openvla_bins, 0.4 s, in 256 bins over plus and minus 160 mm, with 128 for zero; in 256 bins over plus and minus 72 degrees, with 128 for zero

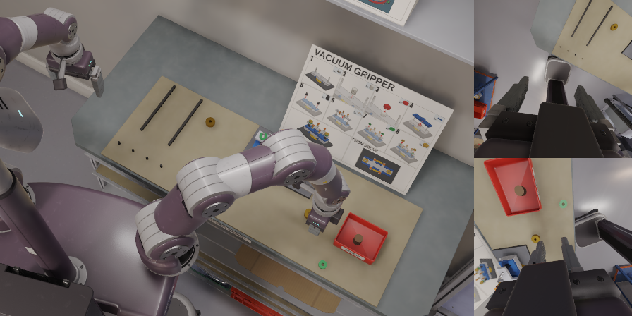R 209 170 1591, -3 46 89, -48 77 -42, 34. L -385 -177 1503, -2 46 89, 97 23 -9, 94. Base. Camera 1627, 3 -47 -88

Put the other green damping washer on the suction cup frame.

147 189 146 128 128 128 93 128 128 128 128 128 128 255 128 128 128
